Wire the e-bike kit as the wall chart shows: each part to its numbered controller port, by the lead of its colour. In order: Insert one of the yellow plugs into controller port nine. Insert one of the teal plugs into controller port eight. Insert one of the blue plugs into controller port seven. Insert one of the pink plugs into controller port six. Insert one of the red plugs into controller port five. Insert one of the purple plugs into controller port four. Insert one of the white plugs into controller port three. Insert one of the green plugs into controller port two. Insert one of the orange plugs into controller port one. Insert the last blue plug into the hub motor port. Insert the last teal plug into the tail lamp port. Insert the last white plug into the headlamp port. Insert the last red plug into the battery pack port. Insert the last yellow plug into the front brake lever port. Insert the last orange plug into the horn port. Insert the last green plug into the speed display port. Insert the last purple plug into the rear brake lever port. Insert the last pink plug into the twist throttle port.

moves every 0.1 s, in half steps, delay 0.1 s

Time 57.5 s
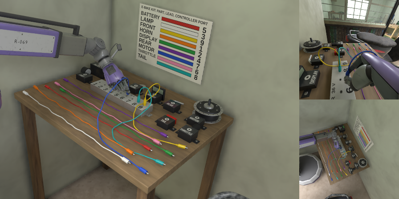C529 R490641532549585518533500406000t514540621i516561622m507533570r492528565l483531557e440592529

Rt502509497i501494499
hold
Rt501510496i501492498
Rt501511497i501490498
hold
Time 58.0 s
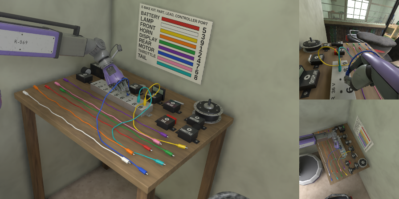C529 R490641532549585518533500406000t515540621i516563622m507533570r492528565l483531557e440593529

R501500498t502512496i502489498
R510504503499500504500t502514495i502487497
R523508507500500506500t502515494i502487497
R528510511500500506500
R524510510t502515494i502486497
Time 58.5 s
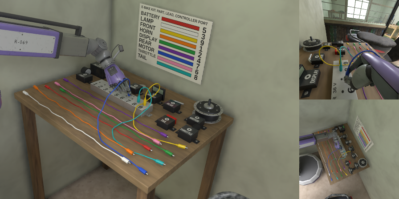C529 R492642533547586517533501406000t515540622i516563622m507533570r492528565l483531557e442593530

R515508505
R506508500
R501508498
R499508497
R499506497
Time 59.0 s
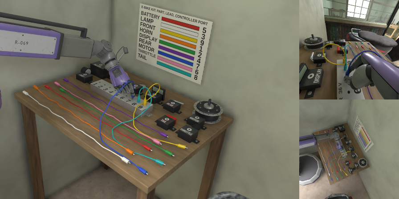C529 R496645535546587517533501406000t515540622i516562622m507533570r492528565l483531557e446595532

R501506498t502517493i502486496
R501508498t502520491i502482495
R501510498t502523489i503479493
Rt503526488i504476492
Rt503528485i505473490
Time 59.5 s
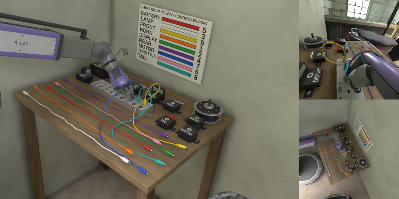C529 R496646535546587517533501406000t516540622i516562622m507533570r492528565l483531557e446596532

Rt504530483i505470488
hold
hold
R500506500
R502508501499500502500
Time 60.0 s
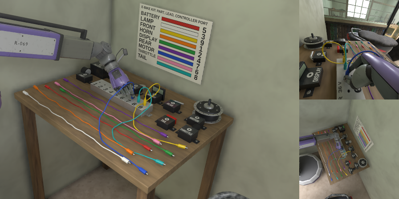C529 R495646535546587517533501406000t516541622i517562622m507533570r492528565l483531557e446597532

R502512501
R502512501499500502500
R500512500
R502514501
hold
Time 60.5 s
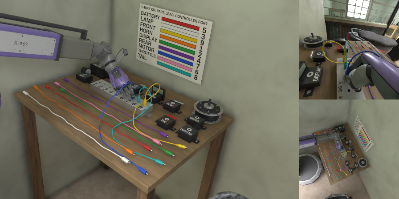C529 R495647535546587517533501406000t517542622i517563622m507533570r492528565l483531557e446597532

R502512501
hold
R503510499
hold
hold
R504498495t503527485i504471489m500500501l500500501
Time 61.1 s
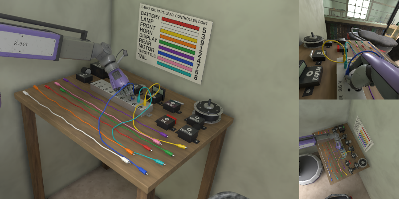C529 R495648535546587517533501406000t516542622i517563622m507533570r492528565l483531557e446598532

R504496493t501515492i502481494m500500505r500500503l500500502
R504498493t500497498i500496499m500500509r500501506l500500508
Rt500489500i499504501m500503514r499503512l500501509
Rt500489500i499506501m499504512l499501507
Rt500490501i499506501
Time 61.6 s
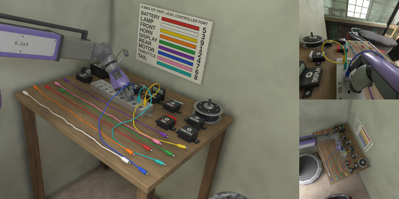C529 R496647534545587517533501406000t515534621i516563622m507534582r492530574l483531564e447597531

Rt500496500i500502500r500501502l499501506
R493496496t500501500i500499500r500500501l500501505
R480492489t500503500i500498500
R467486485
R459482483
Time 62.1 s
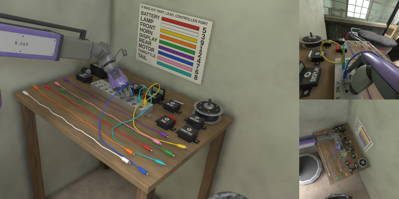C529 R494646533545587517533501406007t515529622i515566623m506536586r491531578l482532570e445597531

R457474482
R461460483
R453446495500502506500
R436436517503508516500
R423446536508516528500
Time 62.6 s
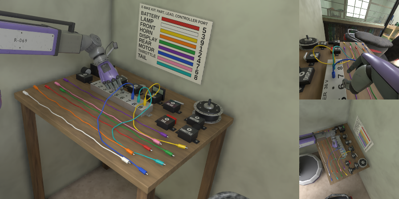C529 R482637531543589517532502405006t515530622i515565623m506536586r491531578l482532570e436589527

R421464544510524541500
R421480542513528552500
R419488543513530557500
R419494541513530557500
R421498542514530555500
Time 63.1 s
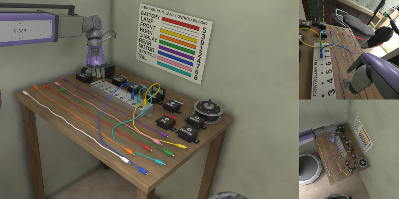C529 R460630542512597519507519402006t515530622i515565623m506536586r491531578l482532570e435574536

R419502541516530555500
R418504541515532557500
R418508541515532559500
R420512539515530557500
R421516538515530557500
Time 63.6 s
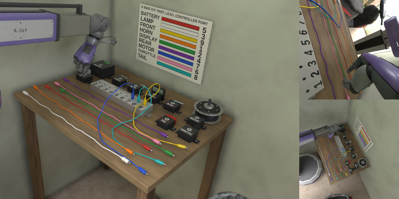C529 R438631553474591533470525408006t515530622i515565623m506536586r491531578l482532570e442573541

R421518538515530557500
R418522539515532557500
R419526537516532555500
R421534536516530555500
R424542534516530554500
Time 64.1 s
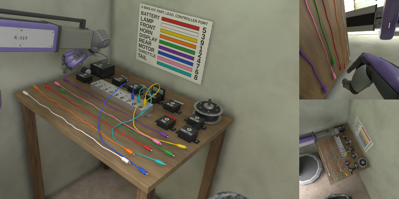C529 R416636563448567553438513423006t515530622i515565623m506536586r491531578l482532570e444588539

R434548529512522542500
R451552522507512523500
R470542514
R488522505
R498506499
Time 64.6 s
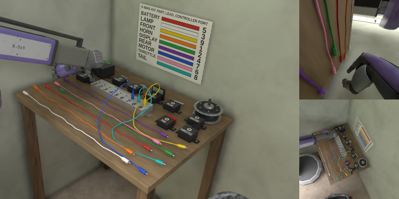C529 R403647570441550564427501432006t515530622i515565623m506536586r491531578l482532570e439609538

hold
hold
R501522498
R501544498
R501550498
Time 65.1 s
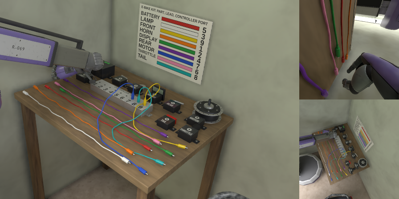C529 R403650570441550564427501432006t515530622i515565623m506536586r491531578l482532570e439610538

R501540498
R501526498
R501516498
R501508498
hold
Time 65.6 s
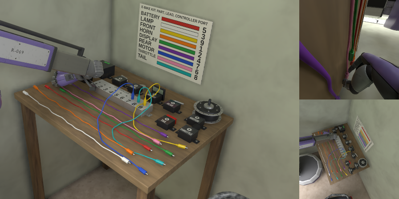C529 R403659570441550564427501432006t515530622i515565623m506536586r491531578l482532570e439619539

hold
R501498498
hold
Rt501503500i501497499
Rt501504500i501495499
Rt501505500i500498500
Rt501505500i500502501
Rt501504500i500502500
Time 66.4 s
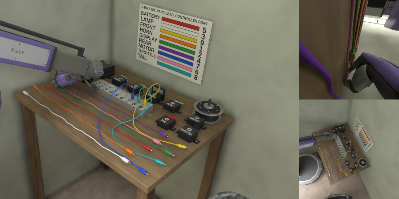C529 R403659570441550564427501432001t514534622i516563622m506536586r491531578l482532570e439619539

Rt501504500i500498500
Rt501505500i500499500
Rt501505500i500501500
Rt501502499
Rt502509496i501492498m501499499r500499498l501500499
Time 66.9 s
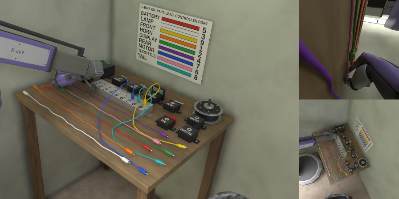C529 R403659570442550564427501432000t514538623i516564622m506537587r491531578l482532570e440619539

Rt503517492i503482495m501498496r500499496l501499496
Rt503523489i504475492
Rt502515494i502484496m500498496r500499496l502499496
Rt502512495i502487497m500498496r500499496l502500496
Rt501509497i501491498m500498496r500499496
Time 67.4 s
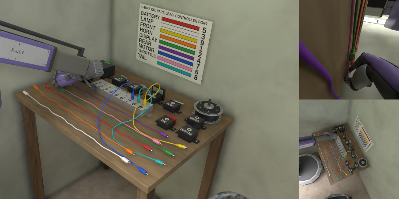C529 R403659570441550564427501432000t514539622i516561622m506535584r491530574l483531565e439619539

Ri501492498m500498496r500499496l501499496
Rm500499496r500499496l500499496
R501496498t502511496m500499496r500499496
R501480498m500499496r500499496l500500498
R505460497501500498500m500499496r500500496l500501498
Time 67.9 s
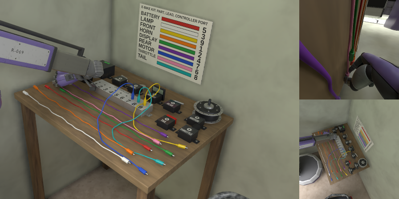C529 R403658570442550564427501432000t515538622i516561622m506534579r492529569l483530559e439619539

R513434492499496491500m501499496r500500496
R525416489495490482500m501499496r500500496
R539404483491482468500m500499496
R553402479489476456500t502513495i502490498m500499496r500500497
R565406475487472450500t502516493i502487496m500500497
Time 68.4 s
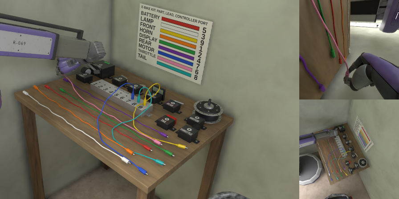C529 R409640567446562557434510426000t515538622i516561622m507532573r492528565l483531557e440600540

R574416471486472447500t502518492i502485495
R581428469486472447500t503519491i503482494
R586438467486470447500t503521490i503479493m500500499
R591448464486470445500i504478493
R594456461486470445500
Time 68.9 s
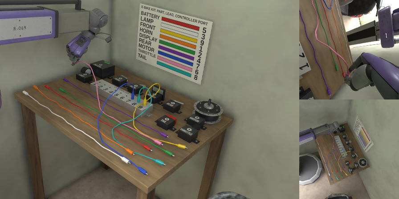C529 R430622559468587537463525410000t514540621i516562622m507532570r492528564l483531556e440570545

R597466460484470445500
R598476458484472445500
R598488458486472445500t506521490i499478492
R598498456486472445500
R600514457484470445500
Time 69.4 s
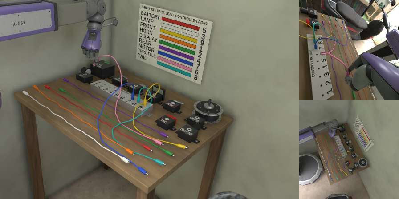C529 R456617549504597523498523403000t512540621i516561622m507532570r492528564l483531556e438560543

R596528457484470445500
R586548462486472445500
R574566465487472448500
R557580474489478456500
R538580481493484470500
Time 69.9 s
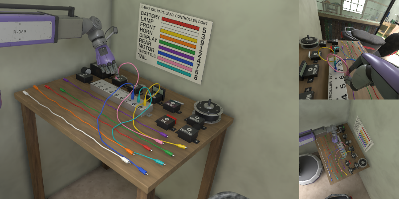C529 R480630539543588517530504405000t514540621i516561622m507532570r492528564l483531556e434581535

R520570490497492484500
R508554494
R501530496
R499512497
Rt505515494i502486496l501500500
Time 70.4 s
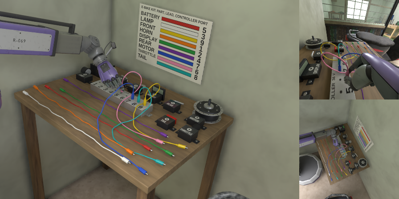C529 R483641538549585517534500406000t514540621i516561622m507532570r492528564l483531556e434592534

Rt504509497i501492498
R501498498
Rt502509497
hold
hold
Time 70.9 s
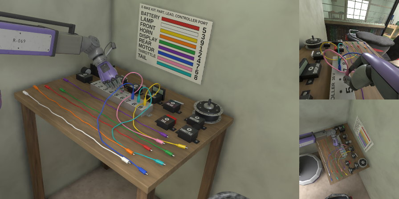C529 R483641538549585517534500406000t517539622i516562622m507532570r492528564l483531556e434593534

hold
hold
R514504502503500503500t500511495i501489497l500500501
R525508506506500506500t500512495i501488497
R529512509i502488497
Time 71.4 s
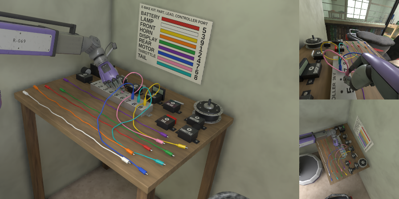C529 R485642539548586518534502406000t516539622i516562622m507532570r492528564l483531556e435593534

R523510507503500503500
R511510504
R504508499
R501506498
R501506498
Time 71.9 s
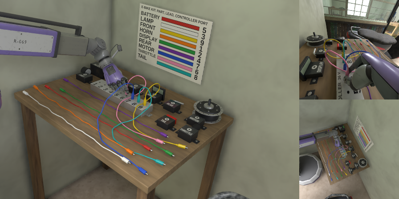C529 R488645540546587520533504406000t515539622i516562622m507532570r492528564l483531556e440594535

R501506498
R499506497
R501508498t501514495i502484496
R501508498t502516493i503481494
Rt502519491i504478493
